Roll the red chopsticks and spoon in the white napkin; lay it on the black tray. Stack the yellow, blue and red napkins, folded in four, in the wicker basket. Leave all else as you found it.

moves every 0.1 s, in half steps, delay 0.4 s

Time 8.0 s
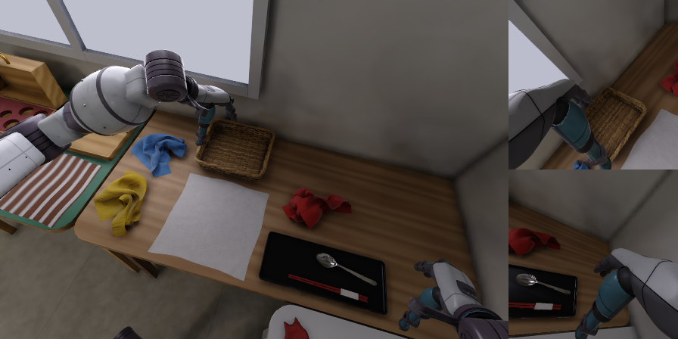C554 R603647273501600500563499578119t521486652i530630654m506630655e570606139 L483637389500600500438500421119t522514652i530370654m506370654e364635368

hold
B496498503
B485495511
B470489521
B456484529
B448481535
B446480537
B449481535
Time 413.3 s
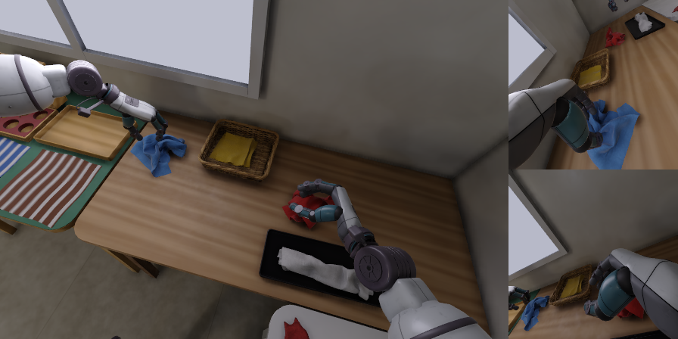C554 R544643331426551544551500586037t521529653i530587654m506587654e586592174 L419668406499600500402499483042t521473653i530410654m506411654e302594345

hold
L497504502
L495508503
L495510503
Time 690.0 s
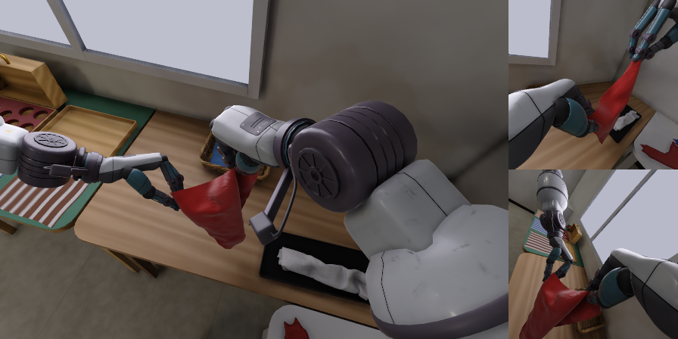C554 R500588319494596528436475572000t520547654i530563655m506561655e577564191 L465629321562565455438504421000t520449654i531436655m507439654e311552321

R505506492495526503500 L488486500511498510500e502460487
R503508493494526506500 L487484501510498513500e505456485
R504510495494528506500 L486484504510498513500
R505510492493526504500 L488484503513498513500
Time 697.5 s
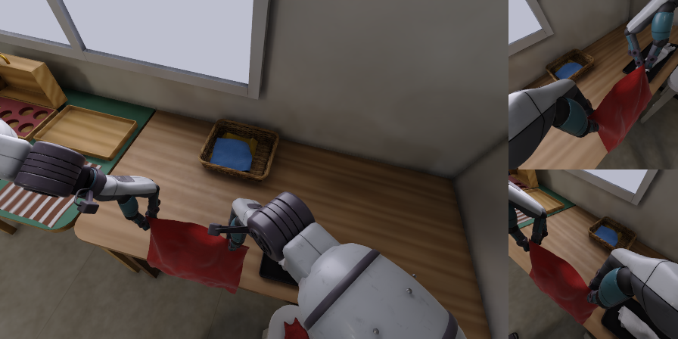C554 R499649306474594476500525597000t520548654i529564655m505560654e576577198 L444654319508594466439478424000t520448654i531437655m506439654e311569324

R511520538506500499500i499494498 L511516538506500499500
R510522536 L510518536506498499500
R511520538505502497500 L510516536505498497500
R510518539 L509516534503500498500
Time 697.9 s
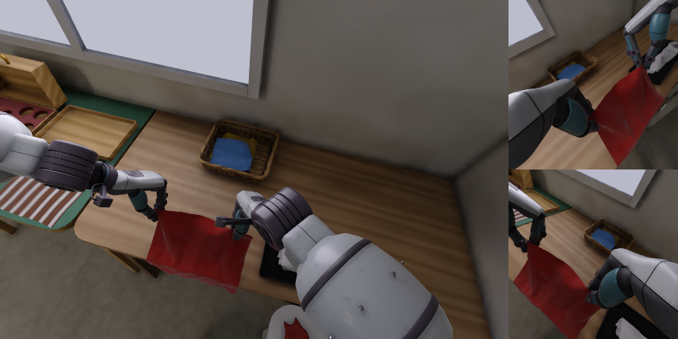C554 R502655314476595481501520598000t521547654i530562655m506560654e575579203 L446659327509595470438482423000t520448654i531437655m506439654e313571326

R508518535506500499500t502512496 L509516534504500500500
R509520534t502511497 L511516533506500499500
R511520533504500500500e492506521 L511516533
R510516536506500499500 L508516532503500498500e510502505
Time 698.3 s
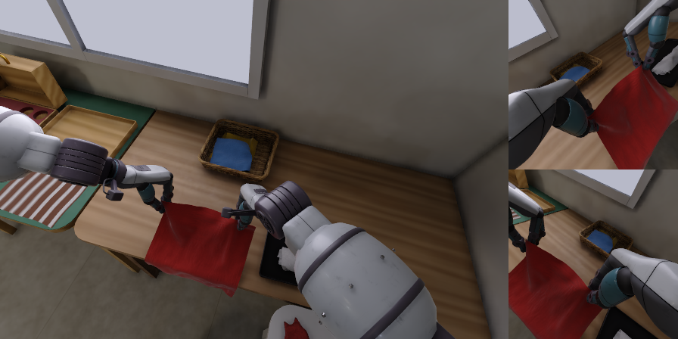C554 R505659323477596484501517599000t520547654i530564655m505560654e573582208 L448662335511596474438486423000t520448654i531437655m506439654e316572327

R510514531 L507514531503500498500
R505508520 L507506519
R502502508
L500500500
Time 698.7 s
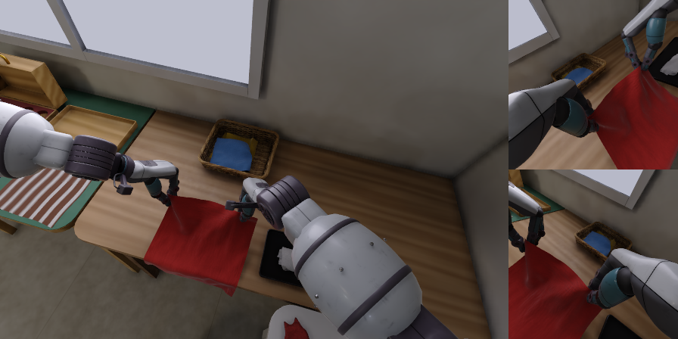C554 R506663330477596486501514599000t520547654i530564655m505560654e572584212 L451666342511597477438488422000t520448654i531437655m506439654e318574328

R499500498502500499500
hold
hold
hold
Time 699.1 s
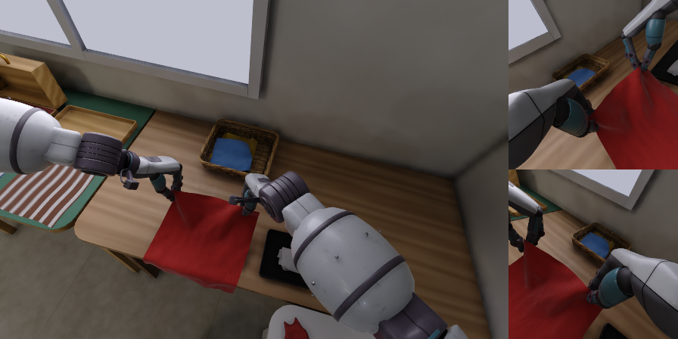C554 R508665335478597488501513599000t520547654i530564655m505560654e571586215 L452668347512597478438490422000t520448654i531437655m506439654e320574329

hold
hold
hold
hold
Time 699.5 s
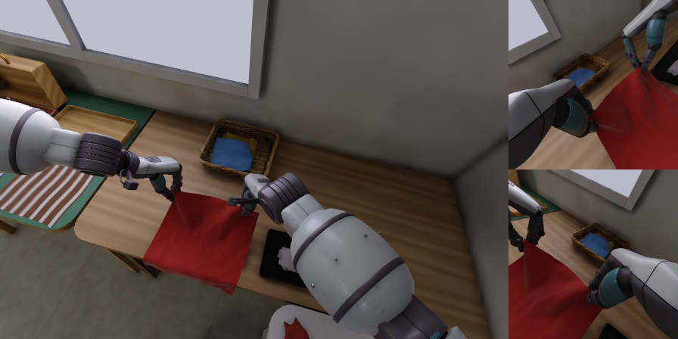C554 R508665335478597489501512599000t520547654i530564655m505560654e571586215 L452668347512597478438490422000t520448654i531437655m506439654e320574329

hold
hold
R502502508 L502502508502500499500
R505504516502500499500 L505504516
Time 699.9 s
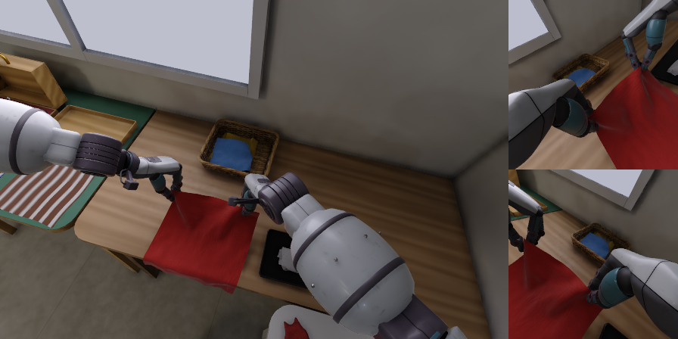C554 R508665335478597489501512599000t520547654i530564655m505560654e571586215 L452668347512597478438490422000t520448654i531437655m506439654e320574329

R506506522 L506504522503500501500
R507506524503500501500 L506504522504498500500
R507506524503500501500 L507504524
R507508524503500498500 L506504525503500498500
